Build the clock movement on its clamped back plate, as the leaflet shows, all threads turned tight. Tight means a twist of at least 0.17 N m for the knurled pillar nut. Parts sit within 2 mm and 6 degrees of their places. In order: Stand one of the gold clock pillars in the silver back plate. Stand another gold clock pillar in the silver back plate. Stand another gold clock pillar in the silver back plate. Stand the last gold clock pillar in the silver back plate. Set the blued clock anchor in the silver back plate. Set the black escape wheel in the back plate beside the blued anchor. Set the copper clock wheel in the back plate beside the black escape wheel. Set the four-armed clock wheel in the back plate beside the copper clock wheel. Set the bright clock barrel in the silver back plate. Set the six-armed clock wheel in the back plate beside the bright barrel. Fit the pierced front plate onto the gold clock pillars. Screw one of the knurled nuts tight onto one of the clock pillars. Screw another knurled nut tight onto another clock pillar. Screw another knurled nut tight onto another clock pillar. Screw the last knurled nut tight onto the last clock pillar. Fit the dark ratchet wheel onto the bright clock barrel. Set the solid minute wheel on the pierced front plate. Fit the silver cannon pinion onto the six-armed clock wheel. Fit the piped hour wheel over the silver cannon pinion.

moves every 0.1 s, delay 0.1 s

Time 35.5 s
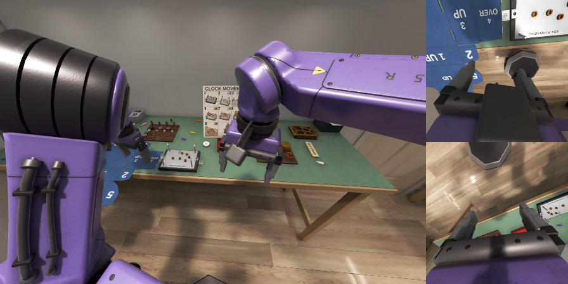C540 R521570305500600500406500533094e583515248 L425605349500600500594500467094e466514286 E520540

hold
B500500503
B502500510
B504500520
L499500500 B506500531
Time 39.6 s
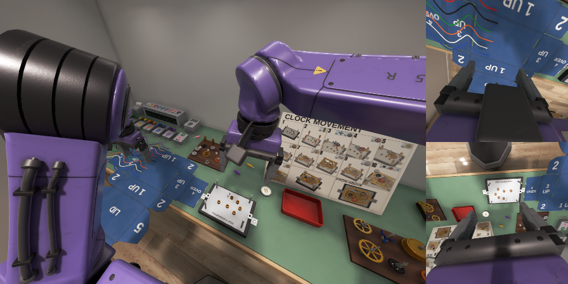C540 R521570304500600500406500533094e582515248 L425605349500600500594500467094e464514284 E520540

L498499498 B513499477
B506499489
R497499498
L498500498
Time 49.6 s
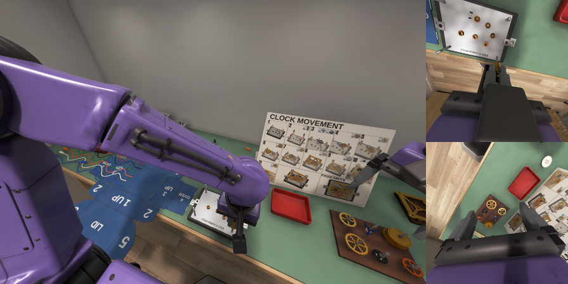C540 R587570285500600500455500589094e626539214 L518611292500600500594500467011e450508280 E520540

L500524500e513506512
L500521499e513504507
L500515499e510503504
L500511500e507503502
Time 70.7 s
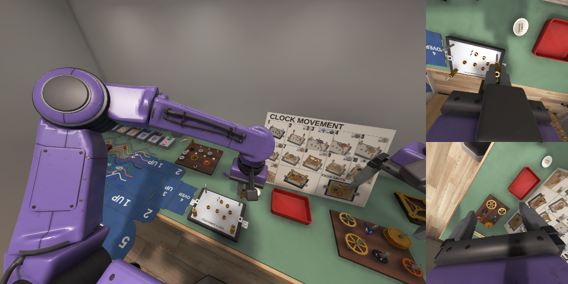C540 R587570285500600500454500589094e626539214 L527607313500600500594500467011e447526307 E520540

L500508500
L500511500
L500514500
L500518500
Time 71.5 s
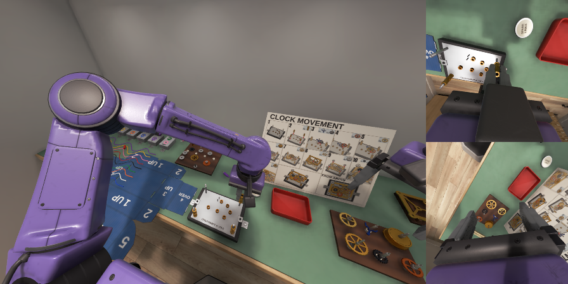C540 R587570285500600500454500589094e626539214 L527615313500600500594500467011e450528309 E520540

L500515500
L500511500
L500506500
L500504499
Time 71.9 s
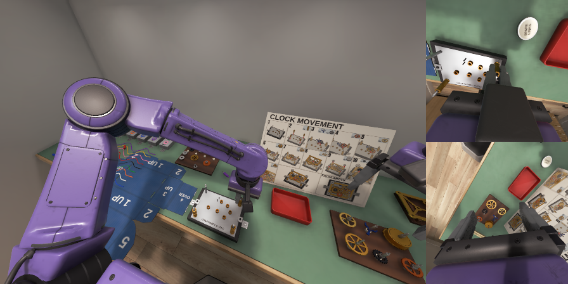C540 R587570285500600500454500589094e626539214 L527622313500600500594500467011e451531311 E520540

hold
hold
hold
L500500500500500500510
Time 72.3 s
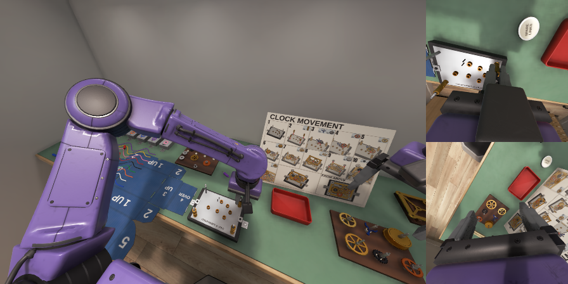C540 R587570285500600500454500589094e626539214 L527623313500600500594500467011e452531311 E520540

L500500500500500500507
hold
L500499500
hold
hold
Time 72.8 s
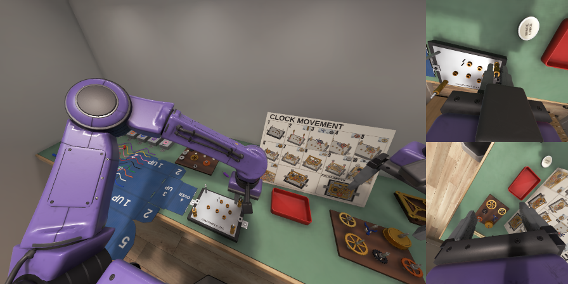C540 R587570285500600500454500589094e626539214 L527623313500600500594500467018e451531311 E520540

L500499500
L500497500
L500494500
L500489500
L500484500
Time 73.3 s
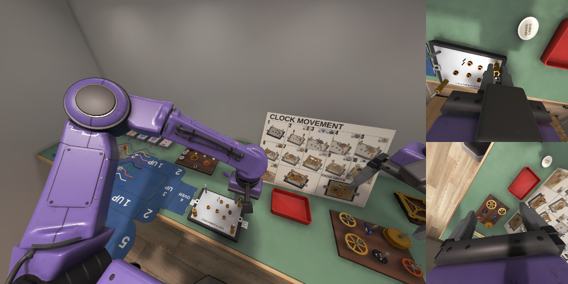C540 R587570285500600500454500589094e626539214 L527622313500600500594500467018e451530311 E520540

L499477501
L498473503e490494495
L495472509e486496496
L490475517e482499499
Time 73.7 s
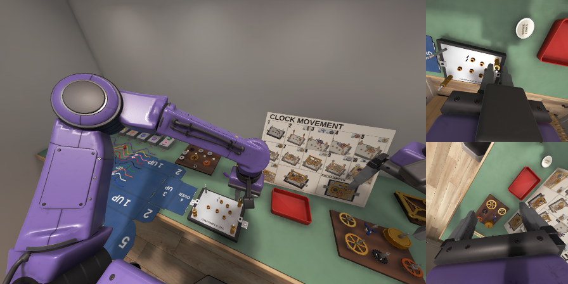C540 R587570285500600500454500589094e626539214 L527615314500600500594500467018e449528309 E520540

L483481528
L477487538
L470496550
L464503559e471518511
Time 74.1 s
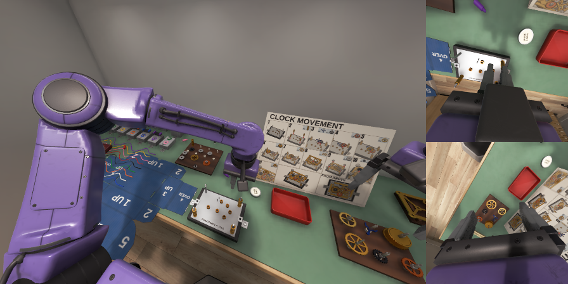C540 R587570285500600500454500589094e626539214 L522608322500600500594500467018e443528309 E520540

L460508566e471523513
L458511569500500500500
L456512571
L456511571500500500503
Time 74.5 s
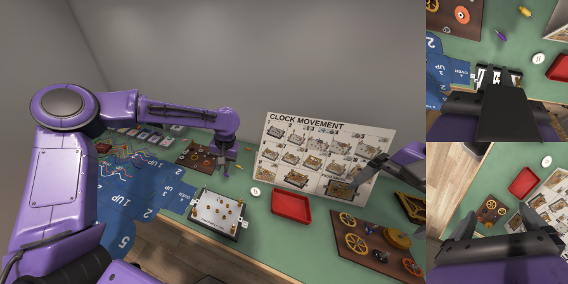C540 R587570285500600500454500589094e626539214 L509609342500600500594500467018e433535313 E520540

L456510571e488523511
L457510572e493525512
L457510572e499526513
L457510571e506526514
